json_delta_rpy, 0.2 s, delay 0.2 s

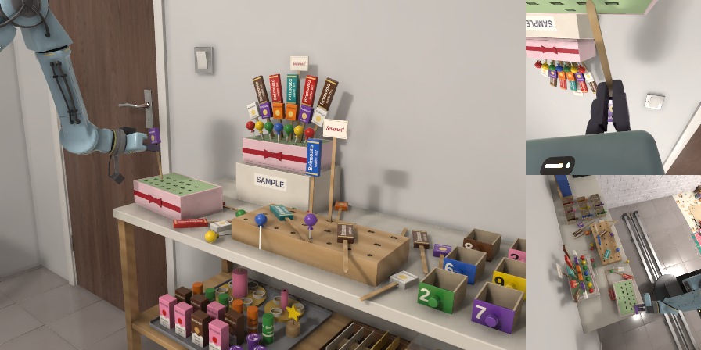R 654 -60 159, 94 -23 -25, 17 95 -24, 7. Base. Camera -100 -1043 391, 76 60 -25, 62 -78 1

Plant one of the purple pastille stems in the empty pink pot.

{"arm": {"position": {"x": -0.1, "y": -3.0, "z": -13.7}, "grip": 0.00}}
